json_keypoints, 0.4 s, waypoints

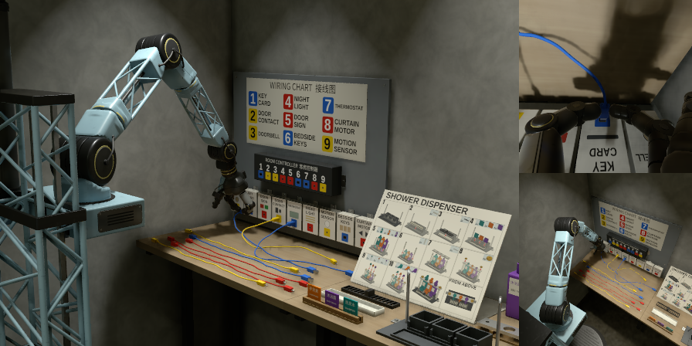R 850 207 72, 40 5 -92, 3 100 6, 11, tips 0 -19 157, 30 126 156, 0 15 160, -30 111 168. Base. Camera -885 -1632 700, 69 70 -18, 71 -70 0
{"arm": {"points": [802.0, 201.4, 182.2, 849.2, 191.4, 71.2, 850.1, 222.4, 73.2], "thumb": [0.0, -19.0, 156.9], "index": [30.3, 125.9, 155.7], "middle": [0.0, 15.4, 159.8], "ring": [-30.3, 110.8, 168.2]}, "base": [0.0, 0.0, 0.000]}

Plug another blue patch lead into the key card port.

{"arm": {"points": [807.8, 201.1, 183.0, 855.1, 196.2, 72.3, 856.0, 216.1, 73.7], "thumb": [0.0, -11.7, 152.8], "index": [30.3, 125.8, 155.8], "middle": [0.0, 3.9, 154.2], "ring": [-30.3, 116.8, 163.4]}}
